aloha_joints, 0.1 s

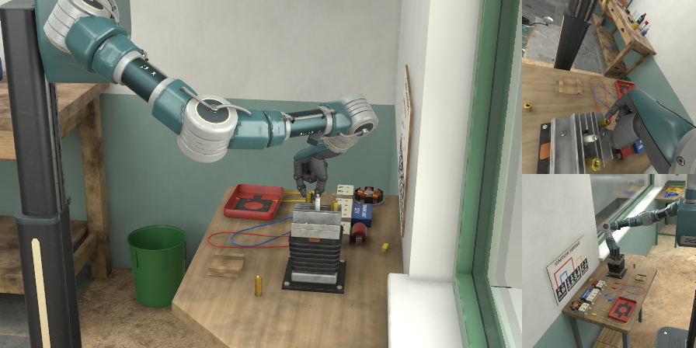R joints 57 28 -61 67 95 -97 -103, 524 -97 181, 0 1 -100, -72 69 0, 8, tips 15 30 124, 16 64 125, 6 44 74, -10 40 66, -21 39 60. Torso joints 876. Base. Camera 475 -1678 829, -3 93 -36, 100 4 0
[0.989, 0.488, -1.056, 1.165, 1.651, -1.701, -1.793, 0.08, 0.015, 0.030, 0.124, 0.016, 0.064, 0.125, 0.006, 0.044, 0.074, -0.010, 0.040, 0.066, -0.021, 0.039, 0.060, 0.876, 0.000, 0.000, 0.000]

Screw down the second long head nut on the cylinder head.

[0.983, 0.493, -1.050, 1.170, 1.653, -1.688, -1.774, 0.03, 0.015, 0.033, 0.124, 0.016, 0.059, 0.125, 0.006, 0.044, 0.074, -0.010, 0.040, 0.066, -0.022, 0.040, 0.059, 0.876, 0.000, 0.000, 0.000]
